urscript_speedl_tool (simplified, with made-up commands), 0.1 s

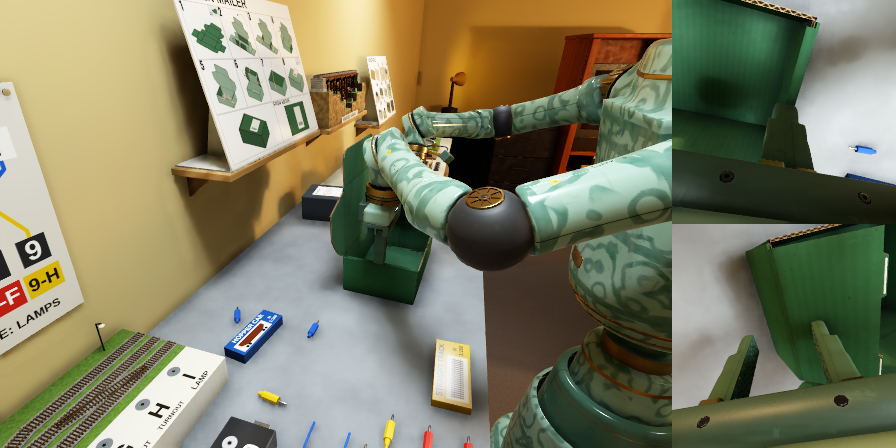R 178 356 880, -15 91 -39, -33 -42 -85, 52. L 91 372 655, -1 100 0, -35 0 -94, 0. Base. Camera 465, 0 42 91, 100 -1 0

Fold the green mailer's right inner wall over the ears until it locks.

right: speedl(in_tool([0.000, 0.039, 0.094, 0.26, -0.04, -0.01]), a=5)
right: rq_move(146)
left: speedl(in_tool([0.000, 0.000, 0.000, 0.00, 0.00, 0.00]), a=5)
left: rq_move(254)
set_base([0.000, 0.000, 0.00])
